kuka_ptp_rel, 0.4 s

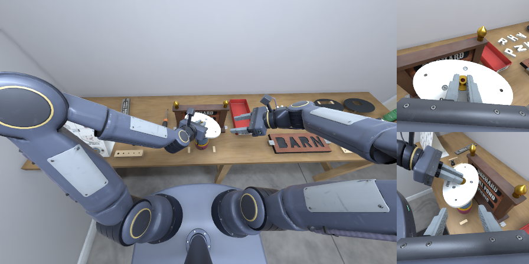R joints 4 -3 -15 124 40 55 70, 371 -181 277, 34 71 -61, 91 -43 0, 60. L joints -16 28 25 133 40 -37 127, 427 -42 224, 72 -44 -53, -52 -85 0, 13. Torso joints 586. Base. Head -3 56. Camera 43 -5 727, 55 -3 -83, -6 -100 0

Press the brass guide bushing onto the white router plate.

R: PTP_REL {A1 0.00, A2 0.09, A3 -0.01, A4 -0.06, A5 0.03, A6 0.00, A7 -0.02}
L: PTP_REL {A1 0.04, A2 0.38, A3 -0.12, A4 -0.05, A5 -0.22, A6 -0.18, A7 -0.08}
L: GRIP(28.1)
